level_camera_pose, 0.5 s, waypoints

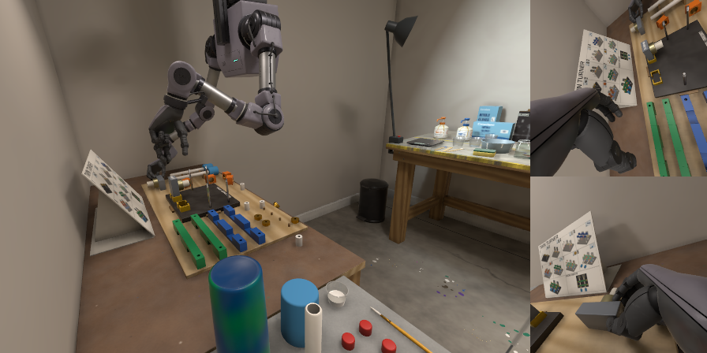R -586 405 1277, 44 50 -74, -86 0 -51, 25, tips 15 26 124, 22 66 126, 5 66 126, -11 40 66, -27 38 59. L -276 168 738, 16 93 -34, 87 -30 -40, 65, tips 15 -7 125, 24 -86 125, 5 -87 125, -11 -40 66, -27 -37 60. Base. Camera 466, -2 32 95, 100 5 0
R353601569544550426414500449025t500500500i500500500m500500500r500500500l500500500 L431542434516593466587470460065t500500500i500500500m500500500r500500500l500500500 B500500500

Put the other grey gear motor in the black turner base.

R354603568544551426414500449007t503532487i499483494m500484493r500500497l500500497 L431542434517592466586469460065m500499500r500500499
